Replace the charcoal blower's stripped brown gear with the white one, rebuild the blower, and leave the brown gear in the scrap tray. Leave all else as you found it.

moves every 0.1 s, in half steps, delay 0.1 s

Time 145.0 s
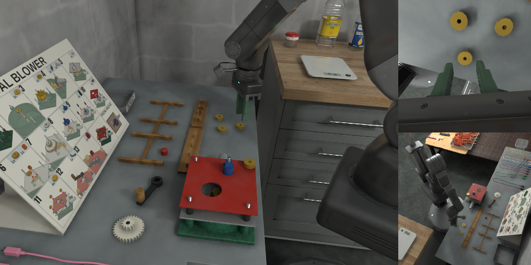C534 R536614451500600500475500597035e565478409

R496434428500530500500
R494466406500532500500
R492488394500534500500
R492496390500534500500
R493500388498534500500
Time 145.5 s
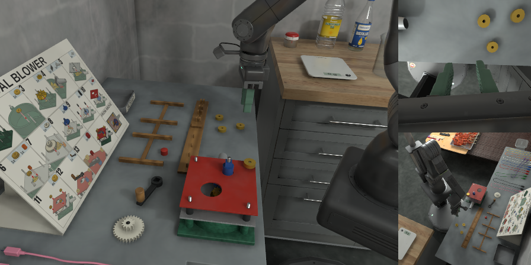C534 R535599431500600501503499600035e576468391

R493500388498536500500
R494500390498534500500
R494500390498532500500
R492500392498528500500
R492502394498526500500
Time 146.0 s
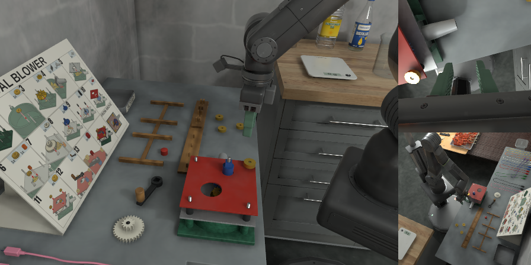C534 R532599401500600501535500594035e581465378

R493500408498520500500
R496500428498514500500
R498500454498508500500
R499500480
hold
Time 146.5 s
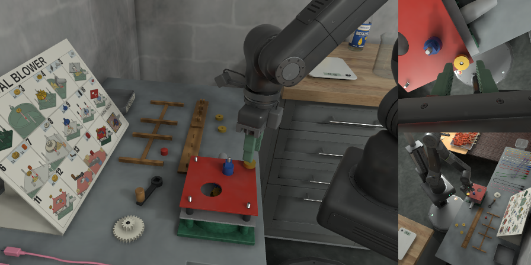C534 R530599379500600501550500587035e583465370

hold
hold
hold
hold
R500502500
hold
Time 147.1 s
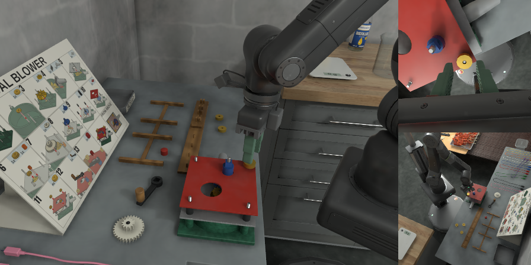C534 R530599379500600500550500587035e583465370

hold
hold
R500514502
R500528502
R500528500
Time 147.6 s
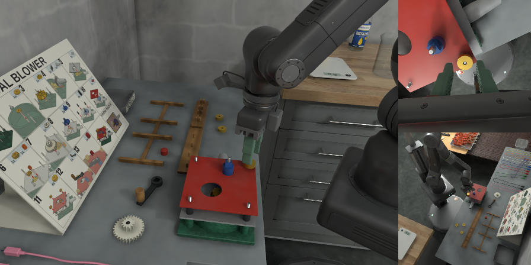C534 R530601379500600500550500587035e581465370

R502520500
R502510500
hold
hold
R500500502500500500465
hold
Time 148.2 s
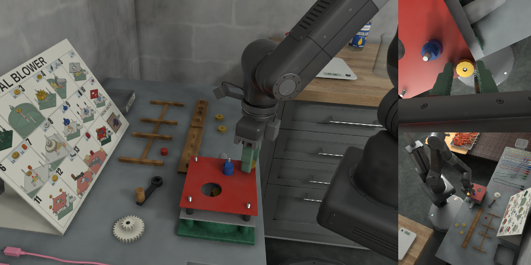C534 R530605379500600500550500587035e576467369

hold
hold
hold
hold
R502498500500494500500
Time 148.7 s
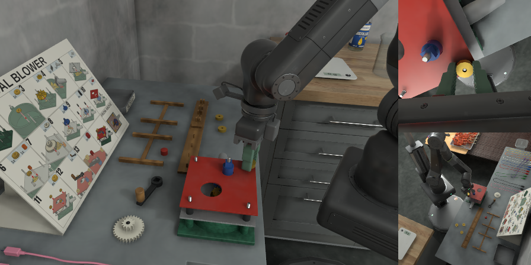C534 R530606379500600500550500587024e575467369

R502498500500456500500
R502498500500416500500
R502498500500396500500
R502498500500394500500
R502498500498394500500
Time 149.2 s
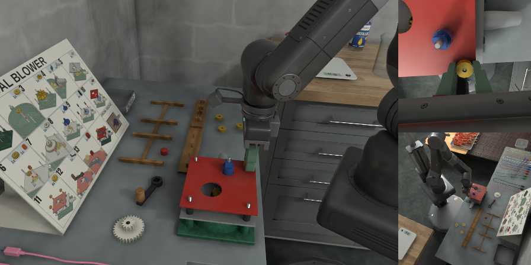C534 R530606379500600500500500600024e575467369

R500498500498392500500
R500498500500392500500
R500498500500394500500
R500498500500394500500
R500498502500394500500
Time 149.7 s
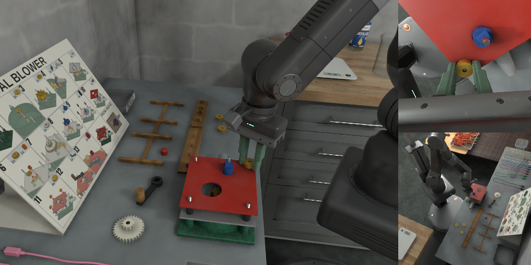C534 R530606379500600500416500554024e576467369

R500498502500392500500
R500498502500392500500
R500498500500394500500
R500498500500394500500
R500498500500392500500
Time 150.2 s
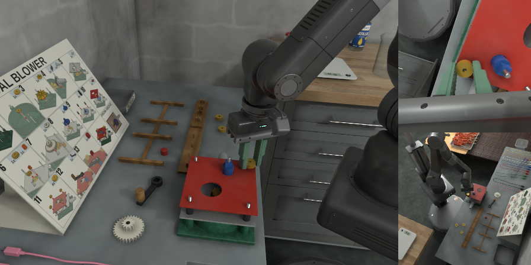C534 R530606379500600500409500458024e576467369

R500498500500392500500
R500498500500394498500
R500498500500402498500
R500498500500438500500
hold
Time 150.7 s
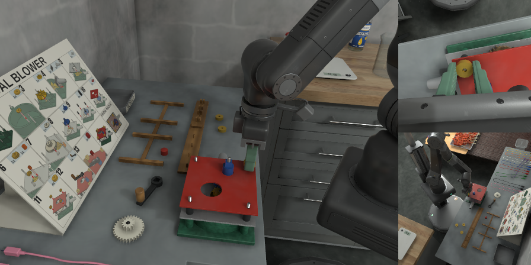C534 R530605379500600500484500401024e576467369

R500498500500496500500
hold
hold
R500498500500500500511
hold
hold
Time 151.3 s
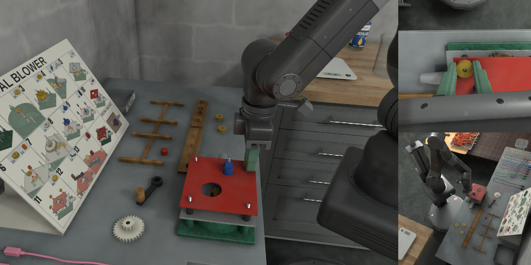C534 R530605379500600500495500400024e576467369

hold
R500500502500510500500
R500500502500548500500
R502500500500588500500
R502498500500608500500
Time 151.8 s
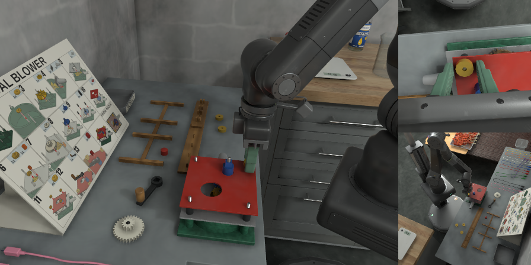C534 R530605379500600500480500402035e576467369

R502498502500612500500
R502500502500614500500
R502500500500614500500
R500500500500612500500
R500500500502612500500
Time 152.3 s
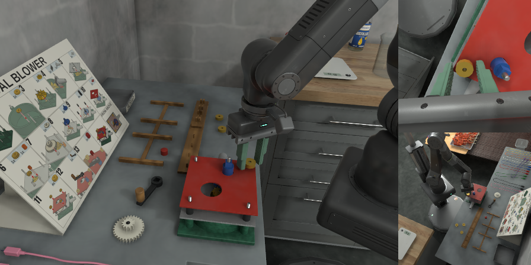C534 R530605379500600500405500468035e576467369

R500500502502612500500
R502498502500612500500
R502498502500614500500
R502500500500614500500
R500500500500612500500
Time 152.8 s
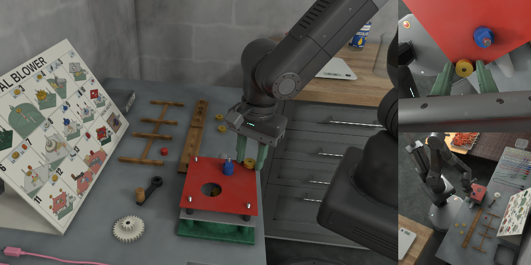C534 R530605379500600500426500567035e576467369

R500500500500612500500
R502498500500612500500
R502498500500612500500
R502500502500614500500
R500500502500614500500
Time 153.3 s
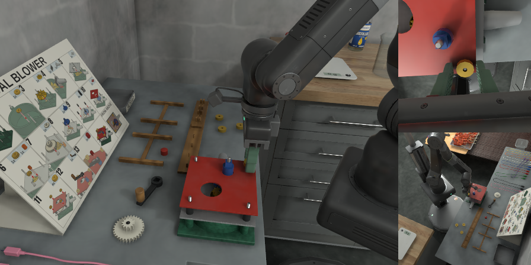C534 R530605379500600500521500598035e576467369

R500500502500612500500
R502498500500612500500
R502500500500612500500
R502500500500612500500
R500500502500612500500
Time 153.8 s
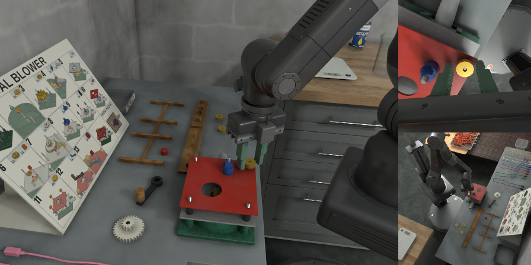C534 R530605379500600500596500530035e576467369

R500498502500614500500
R500498500500614500500
R502500500502604500500
R502500500502564500500
R502500500500524500500
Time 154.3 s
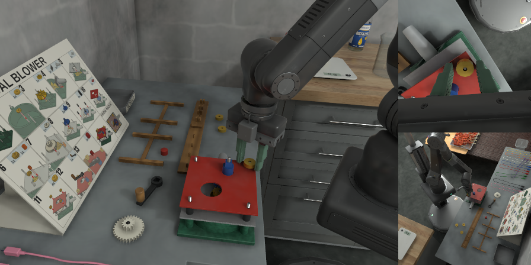C534 R530605379500600500574500433035e576467369

hold
hold
R500498502500500502465
hold
hold
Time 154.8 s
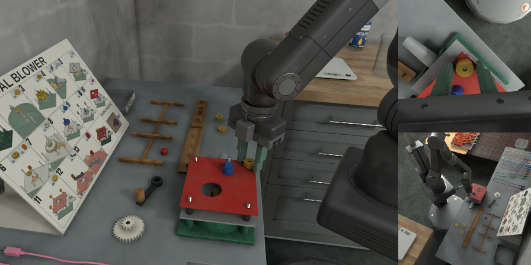C534 R530605379500600500566500425035e576467369

hold
hold
hold
R500500502500492500500
R500500502500452500500
R502500502500410500500
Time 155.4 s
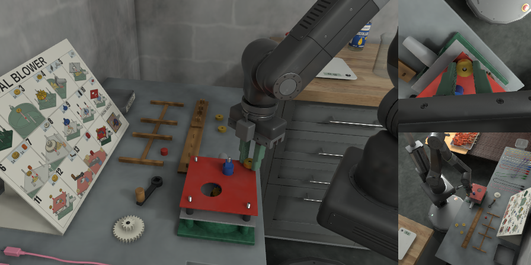C534 R530605379500600500568500427024e576467369

R500500502500390500500
R500500502500388500500
R500500502500388500500
R500500502500386500500
R500500502500386500500
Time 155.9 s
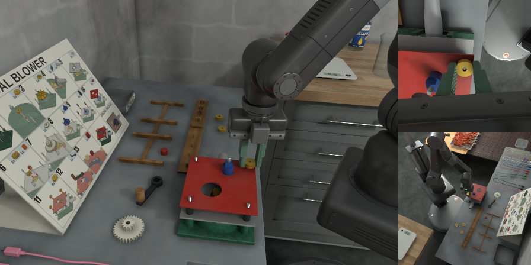C534 R530605379500600500599500513024e576467369

R500500502500388500500
R500500502500388500500
R500500502500386500500
R500500500500386500500
R500500500500388500500
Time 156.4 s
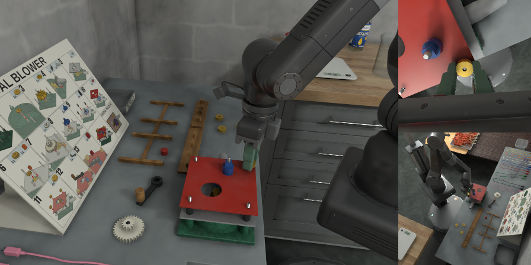C534 R530605379500600500537500593024e576467369

R500500500500388500500
R500500500500388500500
R500500500500388500500
R500500500500386500500
R500500500500386500500
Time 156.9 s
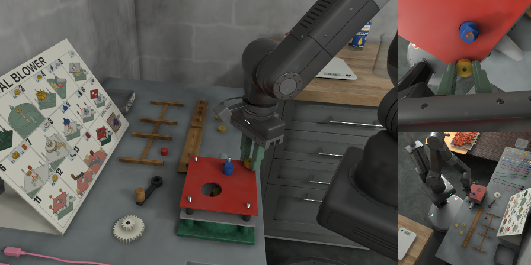C534 R530605379500600500438500578024e576467369

R500500500500388500500
R500500500500388500500
R500500500500386500500
R500500500500386500500
R500500500500388500500
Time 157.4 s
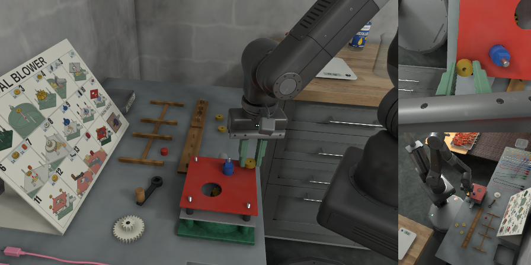C534 R530605379500600500401500484024e576467369

R500500500500388500500
R502500500500388500500
R502500500500388500500
R502500500500394500500
R502500500500434500500
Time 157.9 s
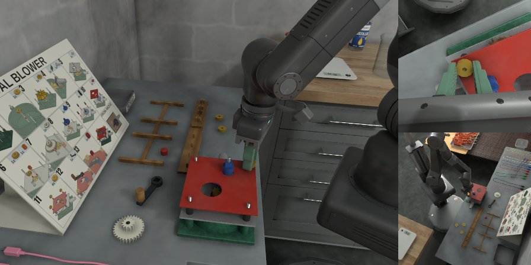C534 R530605379500600500465500406024e576467369

R502500500500476500500
hold
hold
R502500500500500500511
hold
